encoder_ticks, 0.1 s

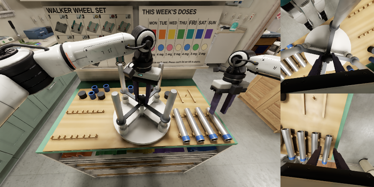R joints 99 60 -107 82 -79 96 20, 437 -416 78, -26 0 -97, 0 -100 0, 50. L joints 95 5 -85 77 -86 96 -131, 470 -28 152, 0 0 -100, 39 92 0, 38. Torso joints 384. Base. Head -3 44. Camera 152 -4 497, 72 -3 -69, -5 -100 0
3173,2734,834,2980,1146,3140,2281,50,3127,2109,1080,2925,1064,3142,559,38,384,0,0,2048,2016,2547

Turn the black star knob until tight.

3172,2733,834,2979,1146,3140,2281,50,3122,2109,1084,2924,1059,3145,280,30,384,0,0,2048,2015,2546
